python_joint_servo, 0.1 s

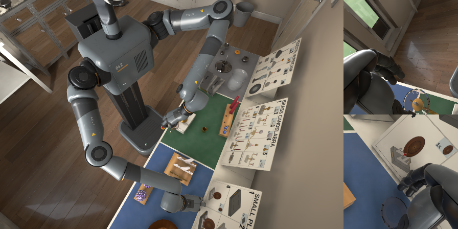R joints 59 44 -80 59 94 -27 -15, 711 -227 27, 1 1 -100, 82 57 2, 74, tips 17 1 124, 28 92 124, 6 92 124, -13 40 66. L joints 104 53 -102 119 136 -41 -59, 393 -17 215, -2 3 -100, 47 88 2, 61, tips 17 -8 124, 27 -85 125, 6 -86 125, -13 -40 67. Torso joints 685. Base. Camera 626 -284 996, -30 33 -89, 74 67 0
right.servo_j([1.036, 0.769, -1.390, 1.035, 1.644, -0.468, -0.260])
right.gripper.move(0.074)
right.move_thumb(0.017, 0.001, 0.124)
right.move_index(0.028, 0.092, 0.124)
right.move_middle(0.006, 0.092, 0.124)
right.move_ring(-0.013, 0.040, 0.066)
left.servo_j([1.814, 0.923, -1.786, 2.080, 2.375, -0.708, -1.032])
left.gripper.move(0.061)
left.move_thumb(0.017, -0.008, 0.124)
left.move_index(0.027, -0.085, 0.125)
left.move_middle(0.006, -0.086, 0.125)
left.move_ring(-0.013, -0.040, 0.067)
torso.move(0.685)
base.move(0.000, 0.000, 0.000)

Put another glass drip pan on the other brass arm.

right.servo_j([1.021, 0.741, -1.376, 0.994, 1.657, -0.466, -0.297])
right.move_thumb(0.017, 0.002, 0.124)
right.move_ring(-0.013, 0.041, 0.066)
left.move_thumb(0.017, -0.009, 0.124)
left.move_middle(0.006, -0.085, 0.125)
